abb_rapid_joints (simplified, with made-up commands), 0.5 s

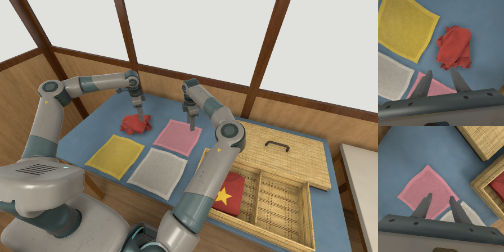R joints 108 16 -102 70 -72 90 -76, 710 -83 937, 0 -1 -100, -79 -61 1, 57. L joints 112 35 -108 86 108 -87 -5, 672 232 928, 0 0 -100, 79 61 0, 57. Torso joints 553. Base. Camera 59 -334 1658, 64 26 -72, 38 -92 1
T_ROB_R: MoveAbsJ [107.9,15.9,-102.2,69.5,-71.7,89.9,-76.1], v10, fine, tool0;
T_ROB_R: g_MoveTo 57.0;
T_ROB_L: MoveAbsJ [112.2,34.9,-107.8,85.5,108.3,-86.8,-4.8], v10, fine, tool0;
T_ROB_L: g_MoveTo 57.0;
Set_torso [553.0];
Set_base [0.0,0.0,0.0];

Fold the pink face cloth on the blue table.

T_ROB_R: MoveAbsJ [105.5,17.0,-104.8,70.7,-72.8,85.9,-58.5], v80, fine, tool0;
T_ROB_R: g_MoveTo 54.0;
T_ROB_L: MoveAbsJ [107.0,26.3,-105.2,78.9,106.4,-85.6,-20.4], v150, fine, tool0;
T_ROB_L: g_MoveTo 54.0;
Set_base [0.0,0.1,0.0];
